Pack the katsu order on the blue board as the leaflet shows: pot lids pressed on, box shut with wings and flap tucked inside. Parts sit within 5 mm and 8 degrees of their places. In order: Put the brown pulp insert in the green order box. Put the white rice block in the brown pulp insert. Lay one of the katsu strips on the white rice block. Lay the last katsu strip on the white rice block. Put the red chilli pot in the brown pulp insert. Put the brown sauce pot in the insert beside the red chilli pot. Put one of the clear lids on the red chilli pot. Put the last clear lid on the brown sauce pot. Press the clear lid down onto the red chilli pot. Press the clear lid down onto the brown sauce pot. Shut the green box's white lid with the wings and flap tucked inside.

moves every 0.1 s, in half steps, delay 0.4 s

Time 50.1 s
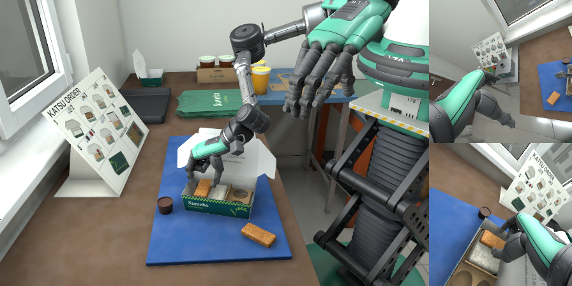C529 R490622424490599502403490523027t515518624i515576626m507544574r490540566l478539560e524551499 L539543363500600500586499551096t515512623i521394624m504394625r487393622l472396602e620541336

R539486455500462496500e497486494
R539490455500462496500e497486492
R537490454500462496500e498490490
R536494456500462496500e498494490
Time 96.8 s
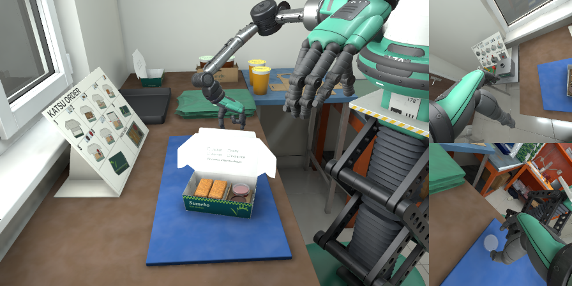C529 R513628514502600499598498521035t514512624i515582625m506543574r490540566l478539559e544540549 L539543363500600500586499551096t515512623i521394624m504394625r487393622l472396602e620541336

R498530499
R498526499e489506487
R500522500e491502491
R500516500
R502510501
hold
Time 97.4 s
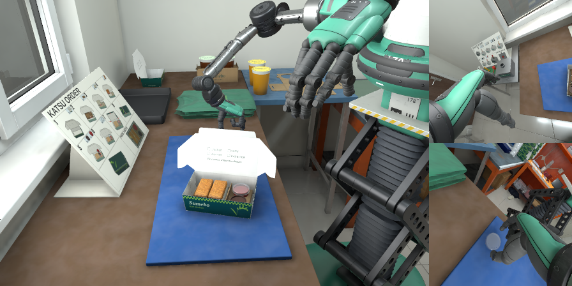C529 R513632514501600499598499521035t514512624i515582625m506543574r490540566l478539559e543541548 L539543363500600500586499551096t515512623i521394624m504394625r487393622l472396602e620541336

hold
hold
Rt501503500i500497500
Rt500506500i500495500
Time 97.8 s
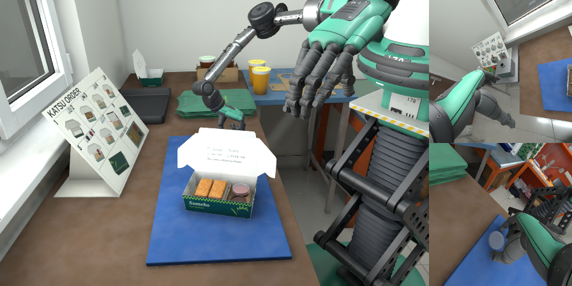C529 R513635514501600499598499521035t515512624i515582625m506543574r490540566l478539559e542541547 L539543363500600500586499551096t515512623i521394624m504394625r487393622l472396602e620541336

hold
Ri500495500
Ri500495500
Rt500504500i500495500
Ri500495500
Rt501504500i501495500
Rt501505500i501495500
Ri501494500
hold
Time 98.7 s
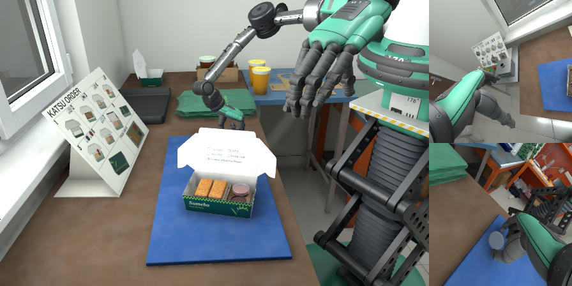C529 R513635514501600499598499521030t514515624i514578625m506543574r490540566l478539559e542541547 L539543363500600500586499551096t515512623i521394624m504394625r487393622l472396602e620541336

Rt500499500i500497500
Rt500503499i500496499m500500499
Rm500500498r500500498l501500499
Rm500500497l501500498
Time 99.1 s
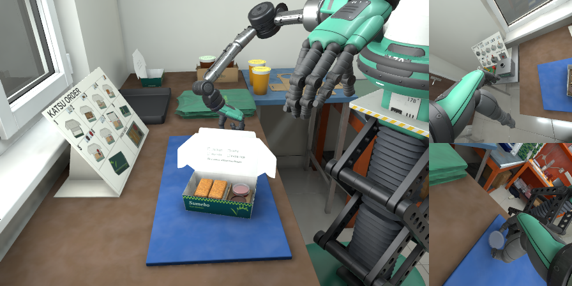C529 R513635514501600499598499521027t515517624i515577626m506543574r490540566l478539559e542541547 L539543363500600500586499551096t515512623i521394624m504394625r487393622l472396602e620541336

Rr500501498
hold
hold
R500492500
R501478498
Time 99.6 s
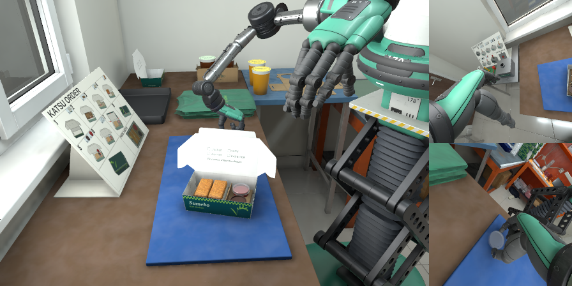C529 R513635514501600499598499521027t515518624i514576625m506543572r490540564l479539558e542541547 L539543363500600500586499551096t515512623i521394624m504394625r487393622l472396602e620541336

R503460490500498500500
R507444477
R518432457499498502500
R523426438497498501500
R527428426498498499500
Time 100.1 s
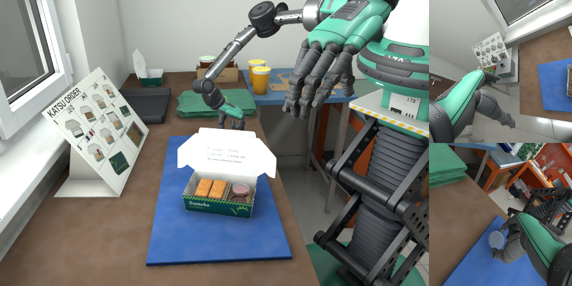C529 R513632513501600499598499522026t515518624i515575625m506543571r491541563l479539557e543541548 L539543363501600500586499551096t515512623i521394624m504394625r487393622l472396602e620541336

R526432419498496499500
R523436415
R522436414498496499500
R521438412
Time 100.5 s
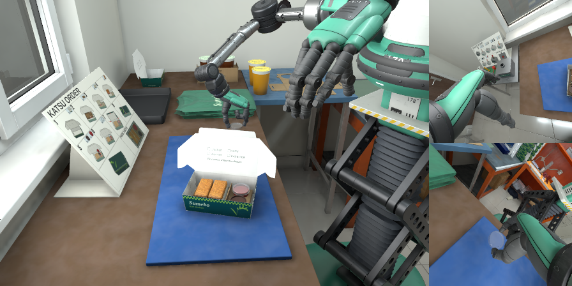C529 R517618503500600498597500523026t515518624i515575625m506543571r491541563l479539557e545538550 L539543363500600500586499551096t515512623i521394624m504394625r487393622l472396602e620541336

R519440411497496501500e465494459
R517442410497496501500
R514444408497496501500
R511450404498496499500
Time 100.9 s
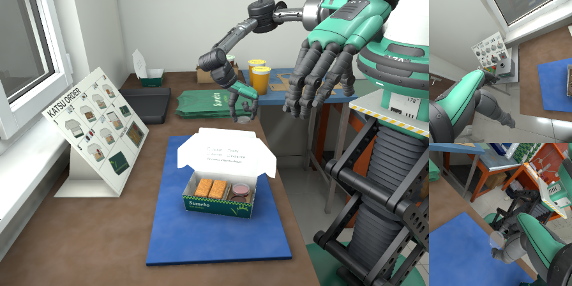C529 R522604486500600497596500526026t515518624i515575625m506543571r491541563l479539557e541537546 L539543363501600500586499551096t515512623i521394624m504394625r487393622l472396602e620541336

R507452403497496501500
R502458400497496501500
R499466398497496501500e465492410
R493480395497496501500e470492401
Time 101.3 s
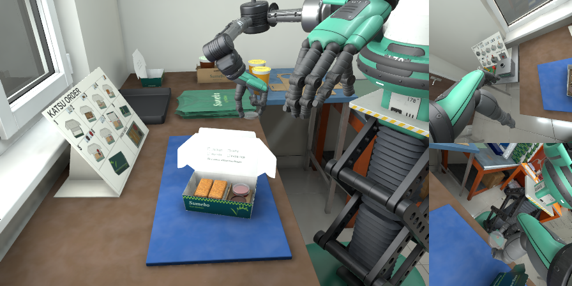C529 R525592467500600496596502529026t515518624i515575625m506543571r491541563l479539557e533537536 L539543363500600500586499551096t515512623i521394624m504394625r487393622l472396602e620541336

R486496396497496501500e478498399
R479522401497496501500e486510401
R473544409497494501500e495516405
R471566425497494501500e502528413
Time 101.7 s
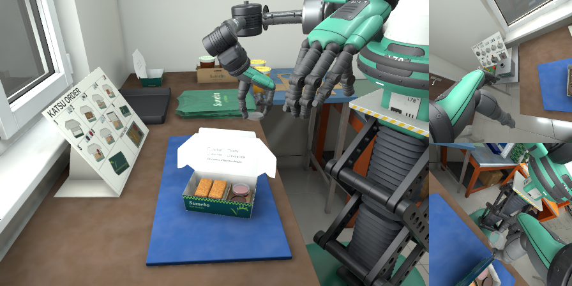C529 R526584446500600495595502532026t515518624i515575625m506543571r491541563l479539557e524537518 L539543363500600500586499551096t515512623i521394624m504394625r487393622l472396602e620540336

R469580437e508530423
R471594451496496503500e512534434
R473596461496494503500e515536440
R476590472e518536448
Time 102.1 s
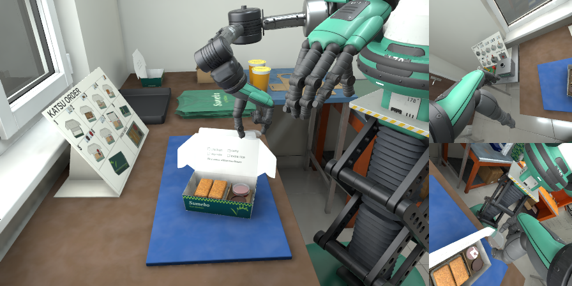C529 R521589425500600494593502536026t515518624i515575625m506543571r491541563l479539557e521538497 L539543363501600500586499551096t515512623i521394624m504394625r487393622l472396602e620541336

R479578480498496504500e518530456
R486560488
R490540493
R495520497
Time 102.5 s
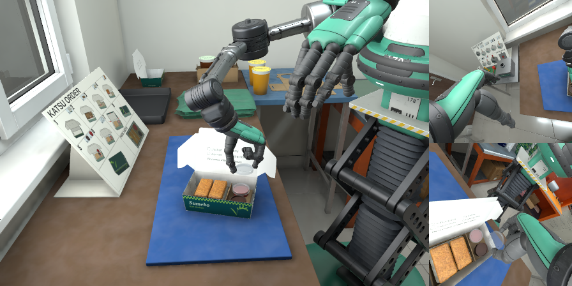C529 R516608415501600493592502538026t515518624i515575625m506543571r491541563l479539557e524544481 L539543363500600500586499551096t515512623i521394624m504394625r487393622l472396602e620541336

hold
hold
hold
hold
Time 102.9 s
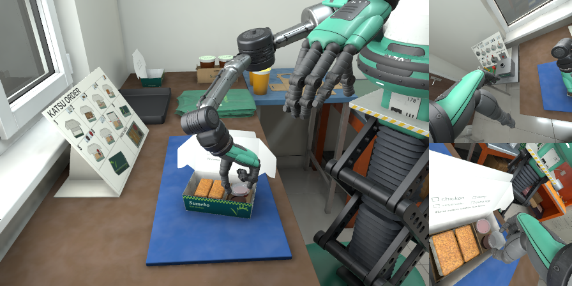C529 R513619412500600492592504539026t515518624i515575625m506543571r491541563l479539557e527550473 L539543363500600500586499551096t515512623i521394624m504394625r487393622l472396602e620540336

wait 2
R501502503504496500500
R500504504507492499500
R500506504512490499500
R500510504511492501500
R501516503509494500500
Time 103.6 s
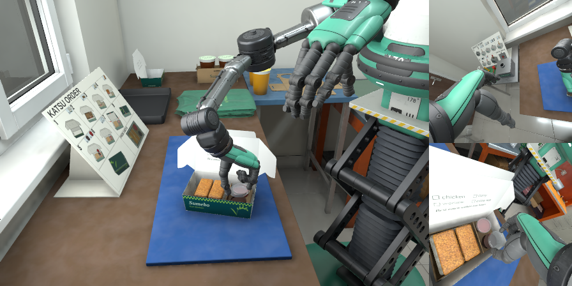C529 R513619412499600492592504539026t515518624i515575625m506543571r491541563l479539557e527550473 L539543363500600500586499551096t515512623i521394624m504394625r487393622l472396602e620540336

R501522503
R502522501
R500518500
R500510500
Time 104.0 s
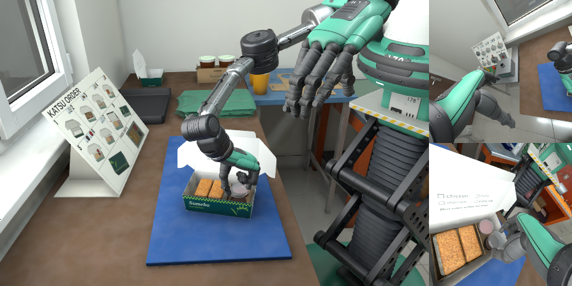C529 R513621413500600499589501545026t515518624i515575625m506543571r491541563l479539557e529550468 L539543363500600500586499551096t515512623i521394624m504394625r487393622l472396602e620540336

hold
hold
hold
hold
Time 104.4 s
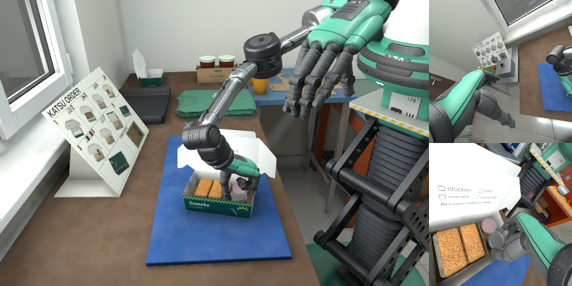C529 R513625413500600501589500546026t515518624i515575625m506543571r491541563l479539557e531553465 L539543363500600500586499551096t515512623i521394624m504394625r487393622l472396602e620540336

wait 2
R501500498
R503502499
R503502499
Rt500502500m500500499r500500499l500500499
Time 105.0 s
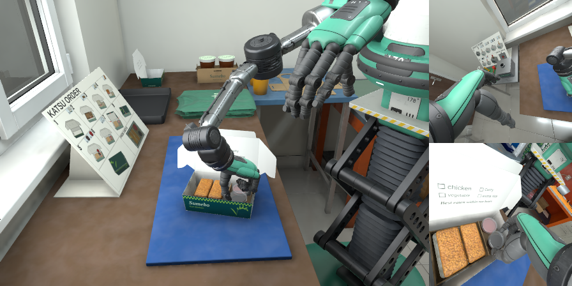C529 R513626413500600501589500546026t515518624i515575625m506543571r491541563l479539557e531553465 L539543363500600500586499551096t515512623i521394624m504394625r487393622l472396602e620540336

Rt500501500i500499500m500500499
Rt500499500i500501500m500500501r500500501l500500501
Rt500499500i500502500m500500501r500500501l500500501
Rt500498500i500502500
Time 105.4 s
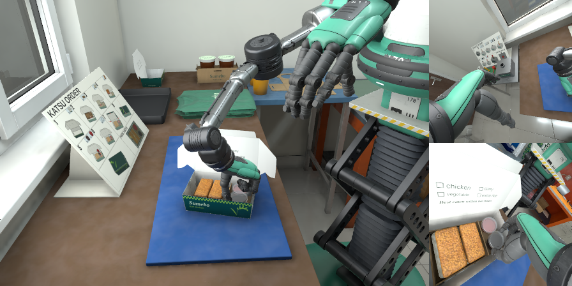C529 R513626413500600501589500546026t515518624i515575625m506543571r491541563l479539557e532553465 L539543363500600500586499551096t515512623i521394624m504394625r487393622l472396602e620540336

R500500500
Ri500501500
Rm500500502r500500501l500500501
hold
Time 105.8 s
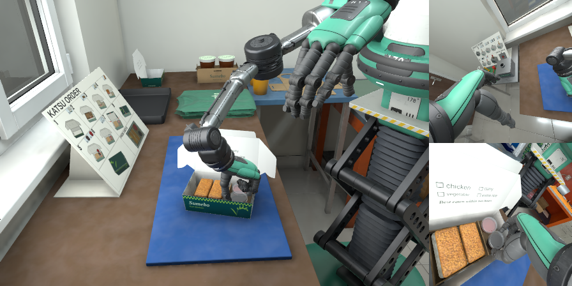C529 R513626413500600501589500546028t515517624i514576625m506543571r491541564l479539558e532553465 L539543363500600500586499551096t515512623i521394624m504394625r487393622l472396602e620540336

hold
R500500500504500497500
R499498502508500493500t500503500i500498500m500500501r499500502l500500501
Rt500505500i500495500
hold
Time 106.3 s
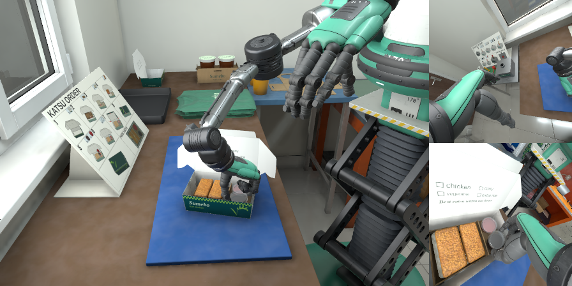C529 R513626413500600501589500546030t515515624i514578625m506543573r491541564l479539558e532553465 L539543363500600500586499551096t515512623i521394624m504394625r487393622l472396602e620540336

Rt500499500i501500500
Rt500502500i501498500m500500499r500500499l501500499
R500500500m500500498r500500498l501500498
Rr500500497
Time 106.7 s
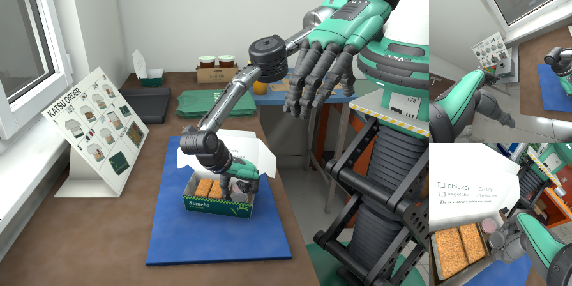C529 R513626413503600504589495546027t515518624i514576625m506543574r490541566l478539559e534554461 L539543363500600500586499551096t515512623i521394624m504394625r487393622l472396602e620540336

Ri500497500m500500498l500500498
Rr500500498
Rt501503500
R500498500497502501500m500500499
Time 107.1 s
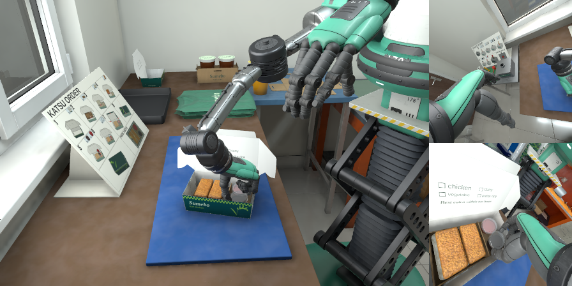C529 R513626413503600504589495546027t515518624i515576625m506543572r490541565l479539558e534554461 L539543363500600500586499551096t515512623i521394624m504394625r487393622l472396602e620540336

R501496498495504502500
R499498497492508503500
R500500496489508503500
R501502498491508504500
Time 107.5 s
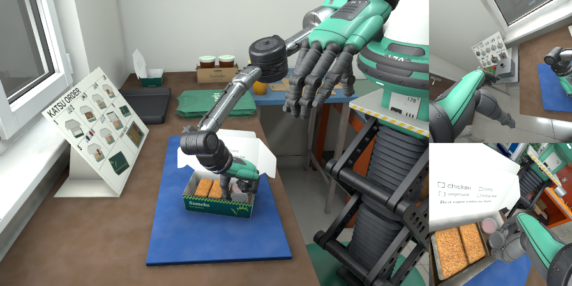C529 R513626413503600504589496546026t515518624i515576625m506543571r490540563l479539557e534554461 L539543363500600500586499551096t515512623i521394624m504394625r487393622l472396602e620540336

R501502498494506503500
hold
R501500498498500499500
hold
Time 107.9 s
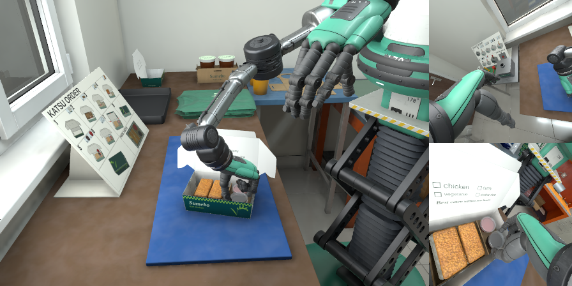C529 R513626412501600498591500541026t515518624i515576626m506543570r490540563l479539557e531553466 L539543363500600500586499551096t515512623i521394624m504394625r487393622l472396602e620540336

hold
hold
hold
hold
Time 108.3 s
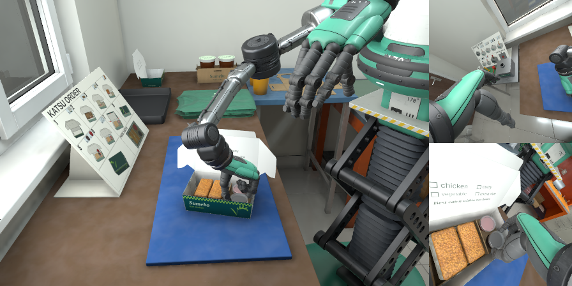C529 R513626412500600496592502539026t516518624i515576626m506543570r490540563l479539557e530554468 L539543363500600500586499551096t515512623i521394624m504394625r487393622l472396602e620540336

R499498502
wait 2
Rt499502500i500498500
Rt500501500i500499500
Rt500499500i500501500
Ri500501500
Rt500498500i500502500
Rt500498500i500502500
Rt500498500
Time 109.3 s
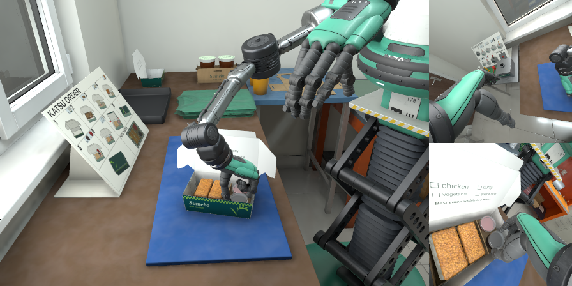C529 R513626412500600496592502540027t515518624i515576626m506543570r490540563l479539557e530554469 L539543363500600500586499551096t515512623i521394624m504394625r487393622l472396602e620540336

Rt500498500
Rt500498500
Rt500498500
Rt500497500
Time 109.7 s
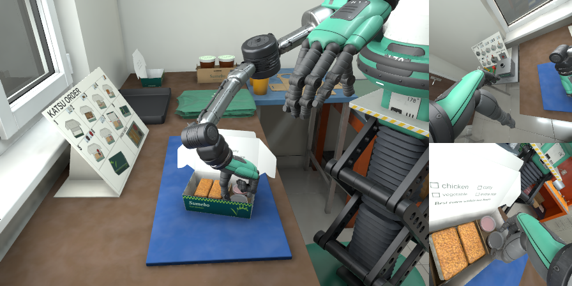C529 R513626412500600496592502539029t515517624i515578626m506543570r490540563l479539557e530554469 L539543363500600500586499551096t515512623i521394624m504394625r487393622l472396602e620540336

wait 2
Rt499498500 Lt505497501i500497499m500499500
Lt534476501i501487494m500492499r500497499
Lt557446489i503478488m500478495r499488496l498496497
Lt553420469i505469477m500465486r497476488l494493495
Lt515412454i505475479m500468484r496473484l491487489
Rt498498500 Lt485434461i503484485m500480486r497481487l490485486
